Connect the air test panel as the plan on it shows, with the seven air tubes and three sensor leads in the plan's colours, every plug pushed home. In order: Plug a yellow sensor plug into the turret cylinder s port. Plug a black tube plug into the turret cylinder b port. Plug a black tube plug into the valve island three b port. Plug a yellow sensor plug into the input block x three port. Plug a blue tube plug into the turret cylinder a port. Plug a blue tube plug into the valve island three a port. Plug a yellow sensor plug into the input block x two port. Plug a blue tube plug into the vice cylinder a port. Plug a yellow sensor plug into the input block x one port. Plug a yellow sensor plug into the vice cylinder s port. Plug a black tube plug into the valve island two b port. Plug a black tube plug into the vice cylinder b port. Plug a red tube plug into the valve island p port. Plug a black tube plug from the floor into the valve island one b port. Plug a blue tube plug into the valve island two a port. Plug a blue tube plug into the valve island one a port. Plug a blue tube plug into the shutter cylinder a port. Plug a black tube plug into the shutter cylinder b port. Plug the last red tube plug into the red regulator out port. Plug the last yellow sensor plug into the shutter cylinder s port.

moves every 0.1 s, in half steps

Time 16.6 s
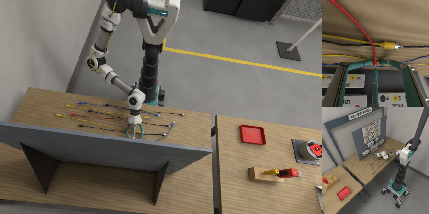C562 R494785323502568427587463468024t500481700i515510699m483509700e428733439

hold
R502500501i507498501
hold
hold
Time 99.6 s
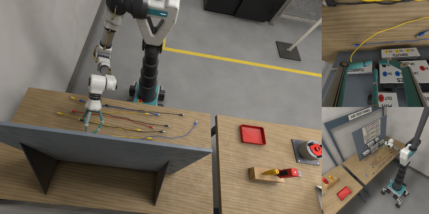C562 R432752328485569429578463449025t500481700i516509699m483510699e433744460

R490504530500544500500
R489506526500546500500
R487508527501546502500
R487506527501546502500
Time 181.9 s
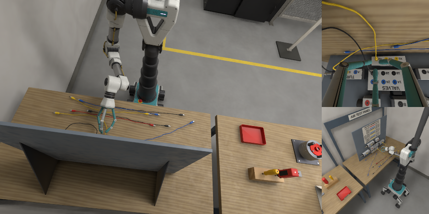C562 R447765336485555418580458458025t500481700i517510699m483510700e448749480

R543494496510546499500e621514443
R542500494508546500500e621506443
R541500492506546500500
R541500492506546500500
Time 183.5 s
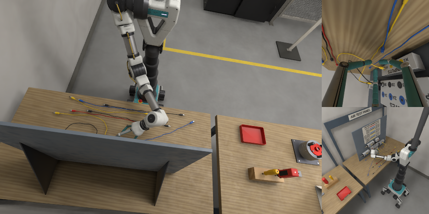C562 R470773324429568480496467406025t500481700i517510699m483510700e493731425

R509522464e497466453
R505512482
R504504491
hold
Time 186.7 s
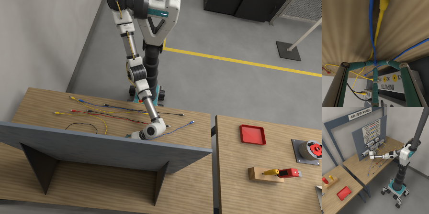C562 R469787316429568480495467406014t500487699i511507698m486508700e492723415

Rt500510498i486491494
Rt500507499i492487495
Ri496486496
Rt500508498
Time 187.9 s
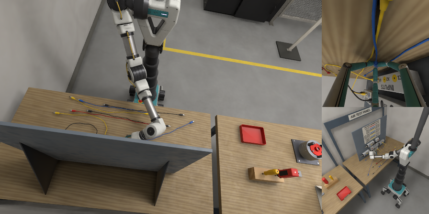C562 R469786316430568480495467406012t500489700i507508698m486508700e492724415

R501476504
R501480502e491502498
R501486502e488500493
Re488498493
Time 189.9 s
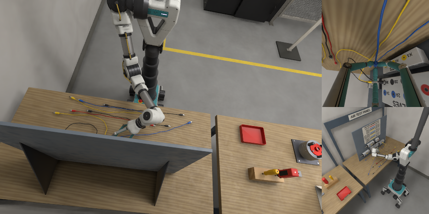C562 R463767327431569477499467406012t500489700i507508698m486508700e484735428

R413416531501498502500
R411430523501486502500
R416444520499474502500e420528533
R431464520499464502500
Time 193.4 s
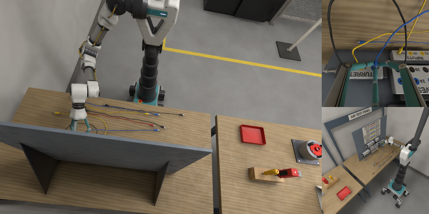C562 R417760317495571430584465458012t500489700i508508698m486508700e413733455

R490498480
R498498484
R501496487
R503494489
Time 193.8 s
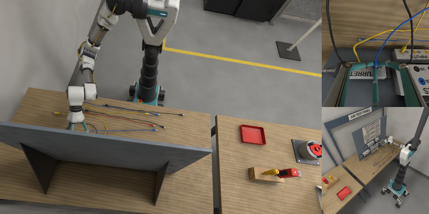C562 R414760313495572431584465458013t500489700i509508698m486508700e413732451

R502496491
R502496493500500500500
R502496493
hold
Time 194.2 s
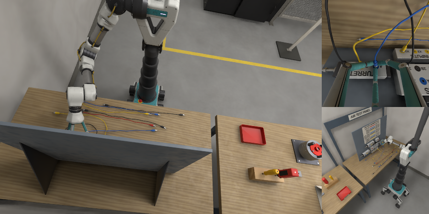C562 R414760312495572431584466458013t500488700i511506698m486508700e413731450

hold
R503496497
hold
hold
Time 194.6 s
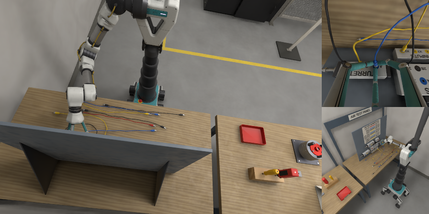C562 R414760312495572431584466458014t500488700i511506698m486508700e413731450

hold
hold
hold
hold
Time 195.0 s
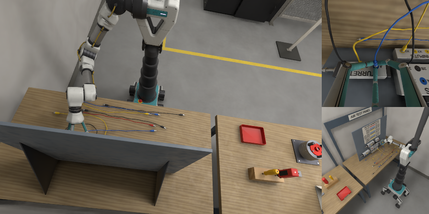C562 R414760312495572431584466458014t500488700i511506698m486508700e413731450

hold
hold
hold
hold
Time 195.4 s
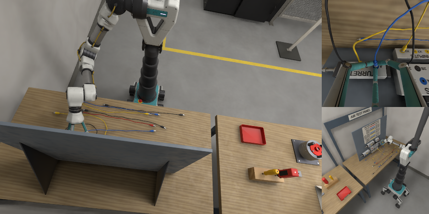C562 R414760312495572431584466458014t500488700i511506698m486508700e413731450

hold
hold
Rt500505498i495495498
Rt500501500i499499500
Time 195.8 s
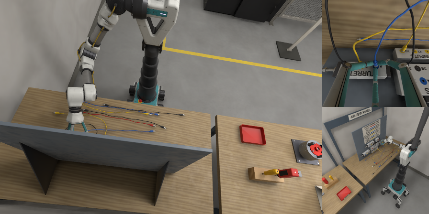C562 R414760312495572431584466458014t500488700i511506698m486508700e413731450

Rt500499500i501500500
Rt500499500i501501500m498501500
Rt500498500i501501500m496502501
Rt500498500i502501500m495503501
Rt500494500i504502501m493505501
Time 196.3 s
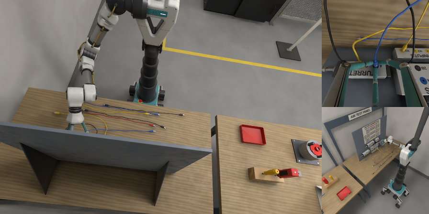C562 R414760312495572431584465458017t500485700i513508698m487507699e413731450

Rm492505501
Rt500497499m491506501
Rm490506501
R502496501498500501500m490506502
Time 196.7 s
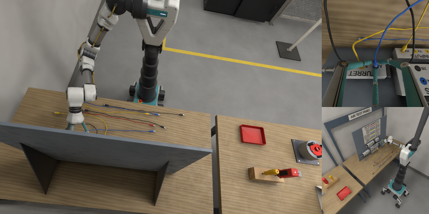C562 R414760312495572431584465458024t500480699i516509699m485508698e413731450

R503498503492500500500m490507503
R502502508482500501500m489507503
R503506512471500502500m489507503
R502510516463502502500m489506503
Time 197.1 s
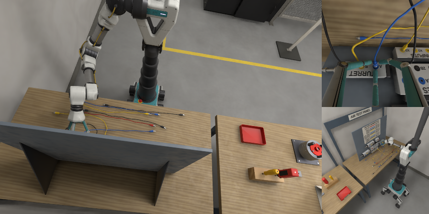C562 R414760313495564423584461462028t500480699i516509699m480512699e415734456

R504512520457502504500
R504514522455502504500
R504514522455502504500m498501501
R504514522457504504500m507496499
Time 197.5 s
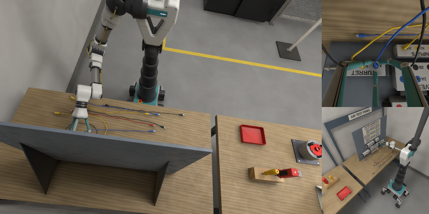C562 R414761314493546411584455470034t500480699i517509699m473516701e423741469

R504514520461504503500m510494498
R504512515470502502500
R503508512478502502500
R500504508486502502500
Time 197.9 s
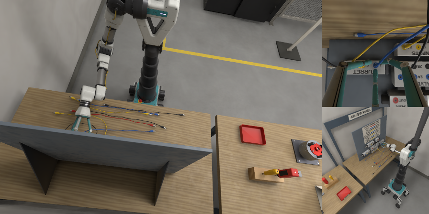C562 R415763317491527404585451479026t500480699i517509699m483510699e435746476

hold
R503498503496500501500
R502498501
hold
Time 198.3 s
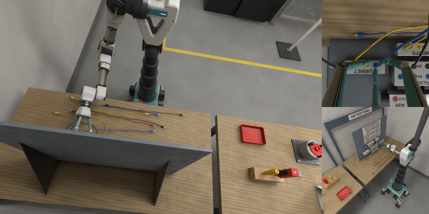C562 R414763317491525403585451480026t500480699i517509699m483510699e438747477

hold
hold
hold
R502496501
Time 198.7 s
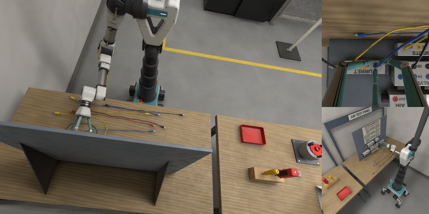C562 R414763317491524403585451480026t500480699i517509699m483510699e438747476

hold
hold
R502496499t500513498i483491494m517491494
hold
Rt500513499i485491495m515491495
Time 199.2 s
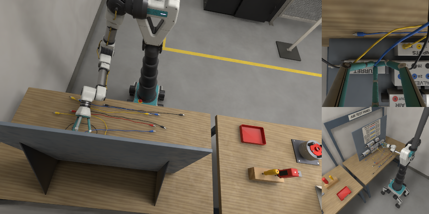C562 R415762317491524403585451480005t500490698i507504696m492504696e438747476

Rt500512498i486492494m515492494
Rt500513497i484490493m516491493
Rt500514496i484490492m517490492
Ri484489492
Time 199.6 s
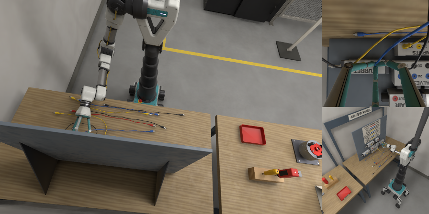C562 R414762317491524403585451480003t500492699i506504696m493504696e438747476

hold
Ri484488492m516489492
hold
hold
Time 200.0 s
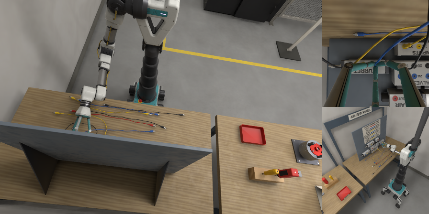C562 R414762317491524403585451480002t500492700i506504696m494504696e438747476

hold
R504494499
R506488498
R505488495
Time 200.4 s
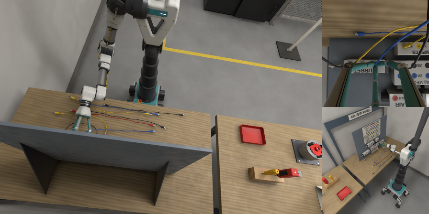C562 R415762317491525403585451479002t500492700i507504696m494503696e438747476

R503490489
R503492482
R502494477i484492494m514493495
R501494473i482493492m514493495
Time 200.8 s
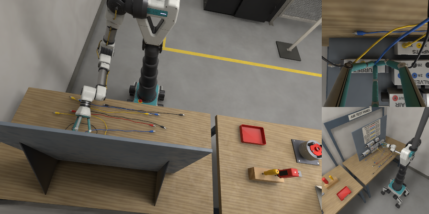C562 R415761316491525404585451479002t500491700i508503696m496502695e437747475

R500494471i481494492m515493494
R500494471i480495492m515493494
Rm516493493
R502492472
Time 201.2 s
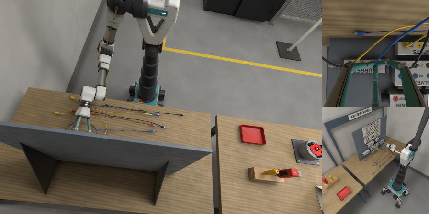C562 R414762316491525404585451479002t500492700i509503696m497502694e437747475

hold
hold
hold
R504492470
R505490467
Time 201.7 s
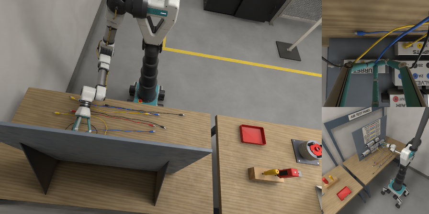C562 R414762316491526404585451479002t500491700i509503696m497502694e437747474

hold
R505488465
R505488465
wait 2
R507486465
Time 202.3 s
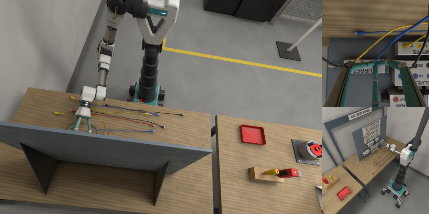C562 R415761316490526404585451478002t500491700i509503696m497501694e437747474

R506486463
R507484460
R507484460m510494498
Rm512493497
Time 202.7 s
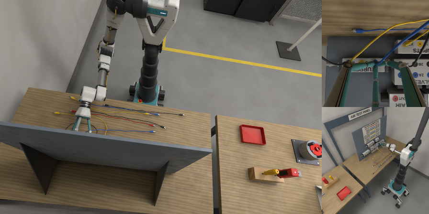C562 R415760315490526404585451478001t500492699i507505695m497502695e437747473

Rm512492496
Rm513491494
Rm514489493
Rm515489491
hold
R504496472
R502498479
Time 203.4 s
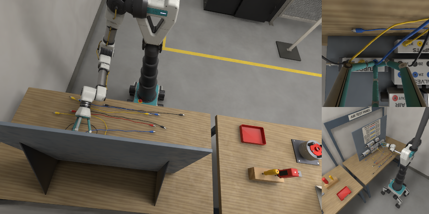C562 R415760315490526404585451479001t500491699i506505695m497502695e437747473

R502500487
R500502494
R500504500
R501506504
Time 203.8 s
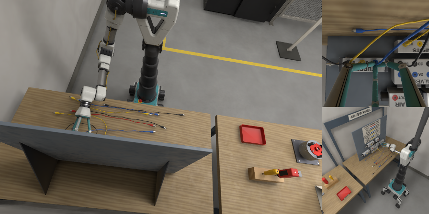C562 R415760315491525404585451479000t500492699i505506695m497501695e437747474

R502506506m511495496
Ri489493494m511497497
Rm509498497
Rm509498497
Rm509498497
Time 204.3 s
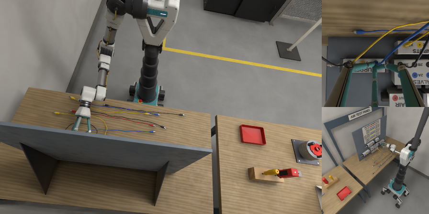C562 R415761316491524403585451480000t500494699i498508694m496500695e437747475

hold
Rt500493501i512501506m493507505
Rt500487501i518504506m487509505
R503494503t500488500m487509504
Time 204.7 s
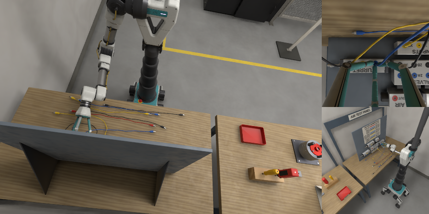C562 R415761316491525404585451479014t500484700i511510699m492503697e437747475

R502480508i511500502m487509504
R502462514502500501500i504499500m489509503
R503446524513500501500i501499500m499502500
R504436530524500497500m502499499
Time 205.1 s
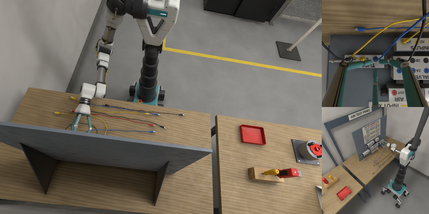C562 R415757318491527404585452478028t500481699i517510700m481511700e434746477

R505436532536500496500e403458494
R511444530543496496500e394450478
R523454531541488499500e392442470
R540464530537478500500m501500500
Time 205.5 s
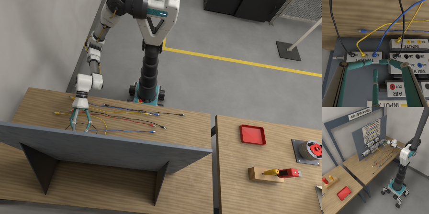C562 R417748324494549413585456470026t500481699i517510700m483510699e418738475

R556478528529468500500
R569490524519460501500
R576500520511456501500
R578506517507454502500
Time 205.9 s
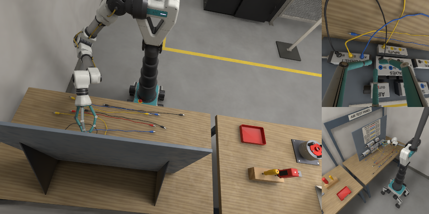C562 R430748328513559420590460485025t500481699i517510700m484510699e404729473

R579508515505454503500
R579508515504452501500e451450487
R579506515502452501500
R579508515502452501500
